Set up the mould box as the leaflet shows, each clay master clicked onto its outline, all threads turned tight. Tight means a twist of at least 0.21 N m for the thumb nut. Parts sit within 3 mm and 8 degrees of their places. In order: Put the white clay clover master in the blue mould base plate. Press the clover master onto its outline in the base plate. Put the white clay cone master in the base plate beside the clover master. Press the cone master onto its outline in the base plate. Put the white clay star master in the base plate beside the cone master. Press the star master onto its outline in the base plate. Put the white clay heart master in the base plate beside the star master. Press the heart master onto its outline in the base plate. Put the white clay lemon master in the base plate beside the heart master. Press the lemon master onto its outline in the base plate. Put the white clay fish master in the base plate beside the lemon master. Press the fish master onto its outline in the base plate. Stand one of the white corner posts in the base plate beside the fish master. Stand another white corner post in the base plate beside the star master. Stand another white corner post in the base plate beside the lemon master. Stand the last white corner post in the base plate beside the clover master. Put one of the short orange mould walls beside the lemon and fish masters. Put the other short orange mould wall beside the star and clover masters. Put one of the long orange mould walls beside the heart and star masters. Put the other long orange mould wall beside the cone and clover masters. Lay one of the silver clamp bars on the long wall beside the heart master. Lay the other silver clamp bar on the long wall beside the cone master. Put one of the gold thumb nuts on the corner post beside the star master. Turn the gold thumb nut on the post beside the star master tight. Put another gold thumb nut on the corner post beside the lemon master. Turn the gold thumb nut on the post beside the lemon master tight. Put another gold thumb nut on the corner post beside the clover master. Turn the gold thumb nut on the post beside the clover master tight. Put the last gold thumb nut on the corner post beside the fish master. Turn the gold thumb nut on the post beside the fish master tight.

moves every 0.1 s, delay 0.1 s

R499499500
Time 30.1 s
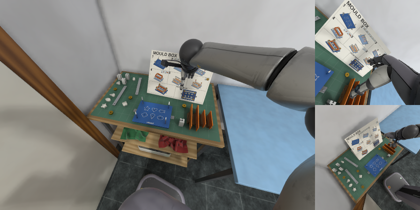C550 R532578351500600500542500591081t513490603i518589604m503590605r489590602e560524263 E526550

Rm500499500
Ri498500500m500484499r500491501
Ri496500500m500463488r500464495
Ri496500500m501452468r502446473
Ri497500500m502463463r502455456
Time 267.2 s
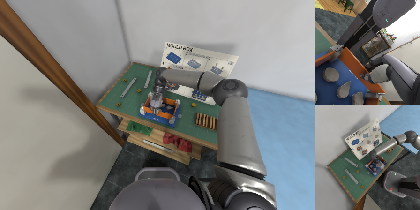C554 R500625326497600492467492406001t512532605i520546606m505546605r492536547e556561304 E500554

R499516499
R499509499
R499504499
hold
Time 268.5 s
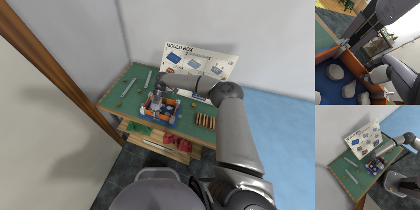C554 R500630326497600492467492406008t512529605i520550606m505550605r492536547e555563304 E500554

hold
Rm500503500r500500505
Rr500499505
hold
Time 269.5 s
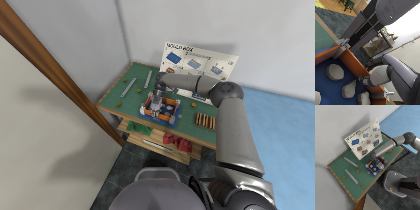C554 R500629326497600492467492406018t512524605i520554606m505555605r492534555e555563304 E500554

R499465499503501499500t501491500i500509500m500509500
R499459498505500498500
R499462498506500497500
R499470498505500497500
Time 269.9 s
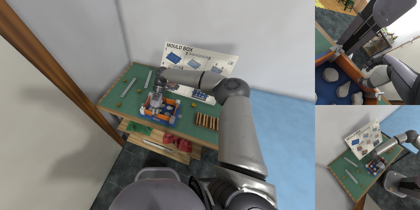C554 R500619326498600496467495406033t513517605i520562606m505562605r492534555e557556302 E500554

R500481499
R500490499502500499500
hold
R499498500
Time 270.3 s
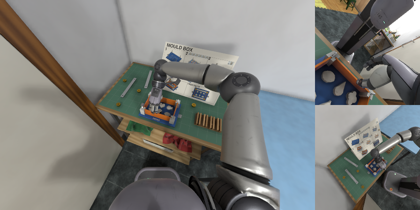C554 R500613326500600500467500406035t513515605i520563606m505564605r492534555e558552302 E500554

hold
hold
hold
hold
B503503500
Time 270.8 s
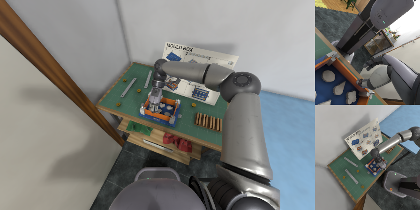C554 R500613326500600500467500406035t513515605i520563606m505564605r492534555e557552302 E500554

B510511500
B519522499
B529533499
B535540498
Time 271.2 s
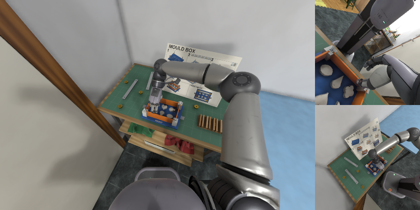C554 R499613326500600500467500406035t513515605i520563606m505564605r492534555e556552303 E500554

B538543498
R500500500 B537542498
B533538499
B526530499
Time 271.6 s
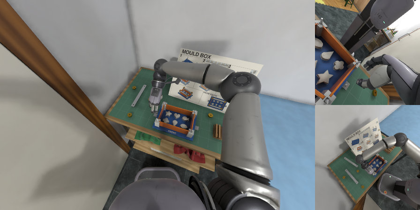C554 R500613326500600500467500406035t513515605i520563606m505564605r492534555e558552301 E500554

B516519500
hold
hold
hold
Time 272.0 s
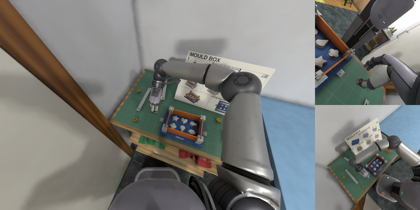C554 R500613326500600500467500406035t513515605i520563606m505564605r492534555e558552301 E500554

hold
hold
hold
hold
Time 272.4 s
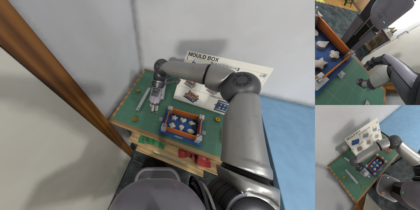C554 R500613326500600500467500406035t513515605i520563606m505564605r492534555e558552301 E500554

R499499500500501500500
R496499505500507500500
R491500512500515500500
R486500521500526500500
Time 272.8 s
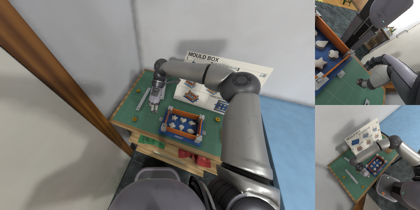C554 R499613328500600500461500408035t513515605i520563606m505564605r492534555e557552302 E500554

R482500529500535500500
R479499534500541500500
R477499536500543500500
R476499537500544500500
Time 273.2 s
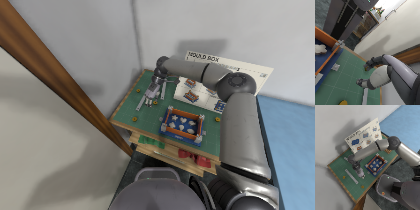C554 R493613337500600499428500430035t513515605i520563606m505564605r492534555e555553302 E500554

R476499537501545500500
R477499538501545500500
R477499537501545500500
R477500537501545500500
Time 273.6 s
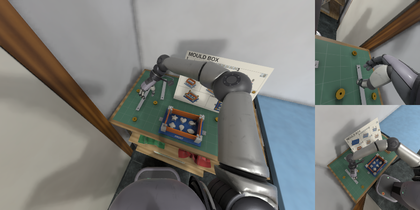C554 R486613349501600500404500472035t513515605i520563606m505564605r492534555e552552303 E500554

R477504537501544501500
R478518535501542501500
R481533531501537500500
R486543522500527500500
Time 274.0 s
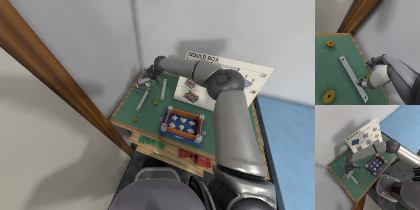C554 R479618360500600500402500518035t513515605i520563606m505564605r492534555e545552303 E500554

R491544513501516500500
R495535505501508500500
R498524501
R499514499
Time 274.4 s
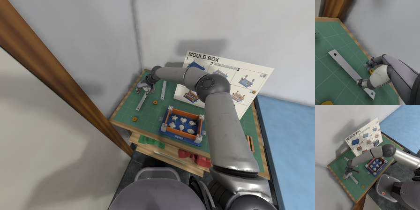C554 R477629364500600500405500532035t513515605i520563606m505564605r492534555e542556305 E500554

R499508499
R500505499500500500500
hold
R500501499
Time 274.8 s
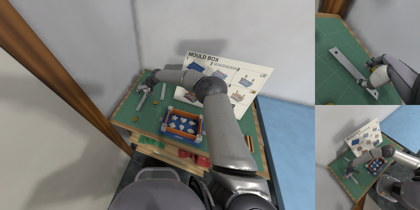C554 R476632364500600500405500532035t513515605i520563606m505564605r492534555e541559305 E500554

hold
hold
R499507499
R500515499t500505500i500494500m500495500
R500518499t500506500i500493500
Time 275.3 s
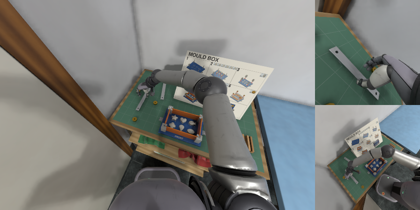C554 R476634364500600500405500532034t513516605i520562606m505563605r492534555e541560305 E500554

R500517499t500506500i500493500m500495500
Rt500505500i500492500m500495500
R499506499t500505500i500493500m500495500
Ri500494499m500495500
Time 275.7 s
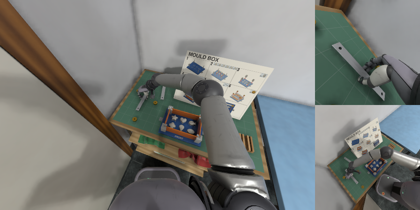C554 R476638364500600500405500532020t513522605i520554606m505556605r492534555e540563306 E500554

R500501499t499500500i500498499m500494500
Rm500494500
Rt500505499i499496499m500499499
R500500499t501511498i499494499m500499499r500500499
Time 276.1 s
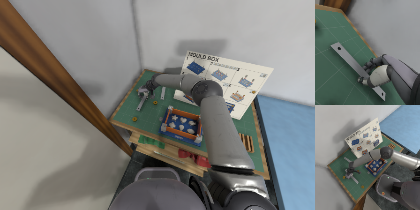C554 R476638364500600500405500532019t513520605i520552606m506552606r492534555e540563306 E500554

Rt501514497i499493499m500498498r500500497
R499498499t501513497
R499489499i499493498m499496498
R500476499t501511497r500500498
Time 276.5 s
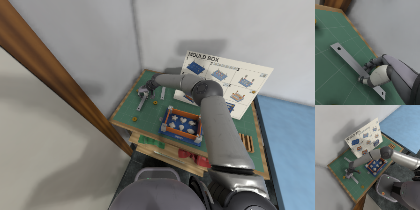C554 R476638363500600500405500532018t512523605i520552606m506553605r492534552e541563306 E500554

R502457498500498500500r500500498
R507443495500495500500e516470493
R518440488500487500500r500500498
R530446481500478500500
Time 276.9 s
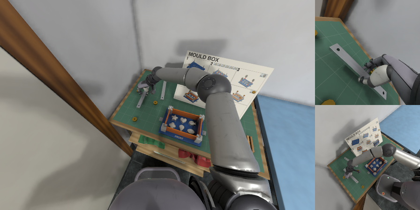C554 R479624362500600500404500527018t512522605i520552606m505553605r492534550e545554304 E500554

R543460474500469500500
R552475469500463500500t502511497r500501498
R557487466500459500500
R559494465500457500500
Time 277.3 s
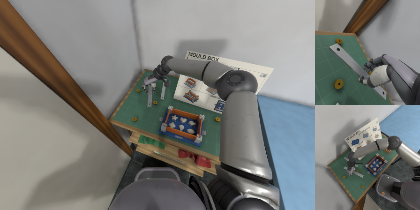C554 R493614354500600500400501492018t512522605i520552606m505553605r492535548e558551301 E500554

R560497465500457500500
R560499464499456500500r499501499
R560499464499457500500
R560500464499457500500
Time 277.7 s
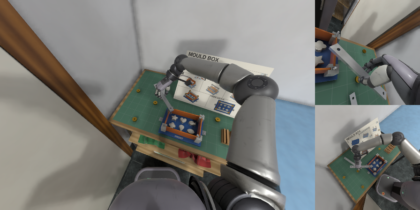C554 R510613345500600501411501453018t512522605i520552606m505553605r491536547e566552299 E500554

R559500465499457500500
R557500466499458500500
R552501469499462500500
R545502472499467500500
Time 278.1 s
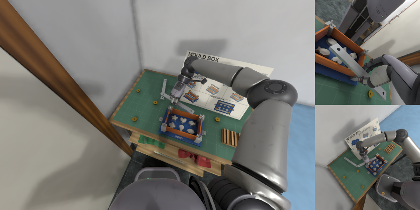C554 R530613334500600501445500417018t513522605i520552606m505553605r491536547e577553293 E500554

R533503479499475500500
R522504486500483499500
R512503492500490499500
R506503495
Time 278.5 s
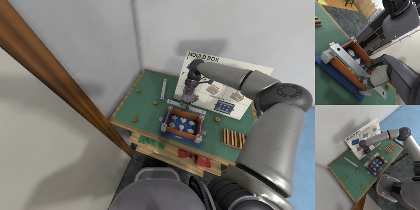C554 R539615329500600500465500406018t513522605i520552606m505553605r491536547e580552291 E500554

R503501497
R502500498500499500500
R501500498500499500500
hold
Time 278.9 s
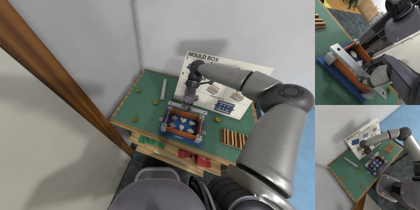C554 R540615328500600500467500406018t513522605i520552606m505553605r491536547e581553290 E500554

hold
hold
R498500499498501499500
R498502498497502498500
R498502498497503498500
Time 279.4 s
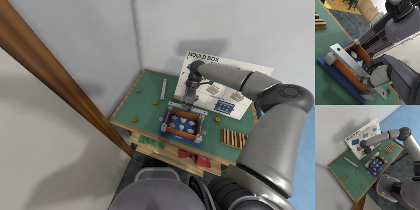C554 R540616328501600499467499406018t513522605i520552606m505553605r491536547e580553291 E500554

R498502499
R498501499498502499500
hold
hold
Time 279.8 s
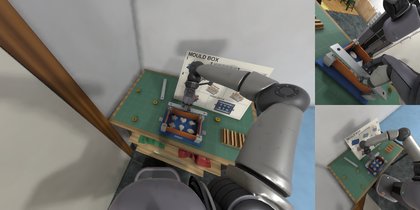C554 R540617328502600496465497407018t513522605i520552606m505553605r491536547e580553291 E500554

hold
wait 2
R499499499501501499500
R499500499e503503499
R500501499
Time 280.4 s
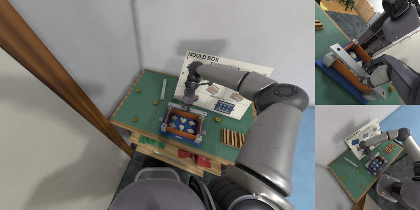C554 R540617328503600496464497407018t513522605i520552606m505553605r491536547e580553291 E500554

R500503499
R499505499
R499506499
R499506499
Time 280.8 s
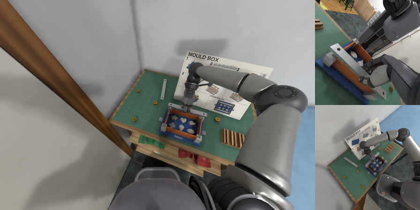C554 R540619327503600496463498407018t513522605i520552606m505553605r491536547e580555292 E500554

R499504499i499492497m500497499
hold
hold
hold
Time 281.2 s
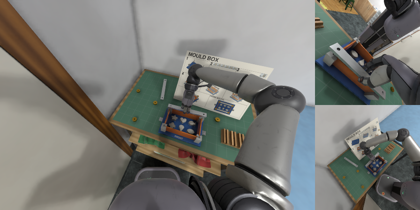C554 R540620327503600497463498407018t512522605i521552606m505553605r491536547e580555292 E500554

hold
R499504499
R499508499
R499511499
R499510499
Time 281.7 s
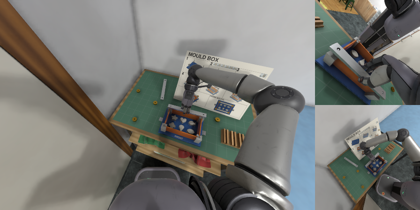C554 R540621327503600497463498407018t512522605i521552606m505553605r491536547e580556292 E500554

hold
R499503500
hold
hold
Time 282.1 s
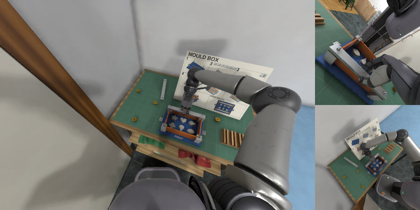C554 R540624328503600497464498407018t513522605i521552606m505553605r491536547e580557293 E500554

hold
Rt501506499i499496499m500498500
Rt500500501i500500501m500499500
Rt500498500i500502500m500502500
Rt500497500i500503500m500503500
Rt500497499i500504499m500505500
Rt500493499i500510499m500508500r500499502
Rt500496500r500499504
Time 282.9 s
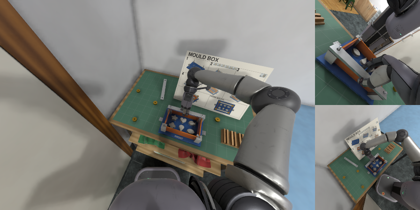C554 R540624328503600497463498407027t512518605i521557606m505558605r491536547e580557293 E500554

Rt500498500i499506500r500499504
Rr501499505
Rr501499504
Rr500499504
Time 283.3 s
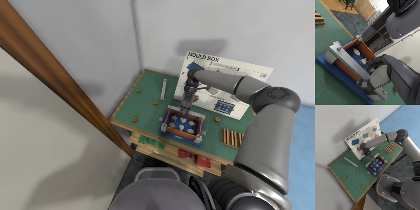C554 R540624328503600497463498407035t512515605i520563606m505563605r492534553e580557293 E500554

hold
R499493499
R499483499r500500501
R504471493t500499500i500501500m500501500
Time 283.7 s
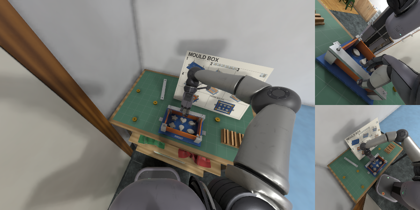C554 R540622327503600496463498407035t512516605i520563606m505563605r491534555e580556292 E500554

R512462482
R522464469501499501500
R530472457
R536483449501500501500
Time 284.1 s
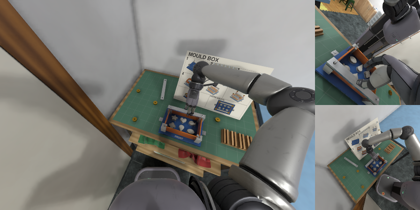C554 R546612320502600498464498407036t512515605i520564606m505564605r491534556e588551284 E500554

R538492446501500501500
R536497448501500501500
R532499453501500501500
R526499462501500501500
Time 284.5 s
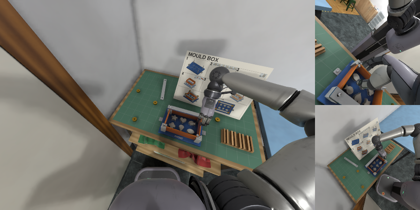C554 R558610305501600499464500407036t512515605i520564606m505564605r491534556e601555267 E500554

R519500471
R512500481
hold
R503499495
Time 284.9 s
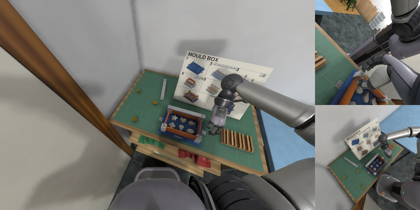C554 R563610297500600500464500407036t512515605i520564606m505564605r491534556e606559258 E500554

hold
hold
R499500500
hold
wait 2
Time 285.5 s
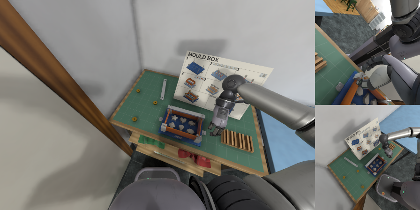C554 R563610297500600500464500407036t512515605i520564606m505564605r491534556e606560258 E500554

hold
B500500501
B499499509
B497499523
B494498539
B492498552
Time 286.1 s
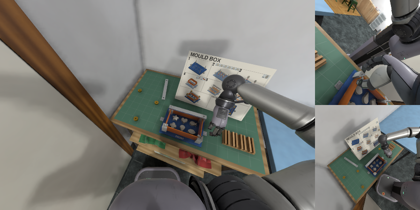C554 R563610297500600500464500407036t512515605i520564606m505564605r491534556e606560259 E500554

B491497563
B491497569
B491497571
B491497568
